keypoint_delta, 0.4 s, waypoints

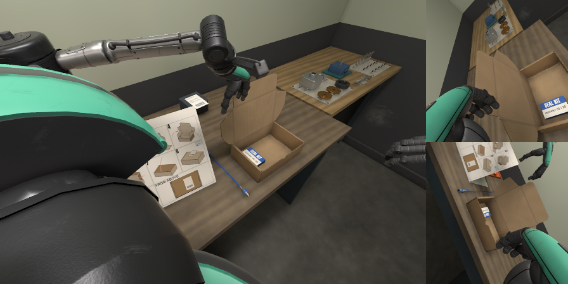R 488 366 256, 9 94 32, -87 -8 48, 88, tips 15 -4 124, 21 98 126, 4 98 125, -12 99 122, -28 99 105. L 60 309 462, -9 99 6, -62 -1 -78, 77, tips 15 0 125, 21 -93 126, 4 -93 126, -13 -94 122, -26 -91 109. Base. Head 46 46. Camera 613, 0 72 69, 100 1 0

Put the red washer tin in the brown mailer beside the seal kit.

R500500500504500498496500502t500500500m500501500r500500500l500500501 L435467569527505499482493516t500500500i500499500m500500500r500500500l499497499 B500500500
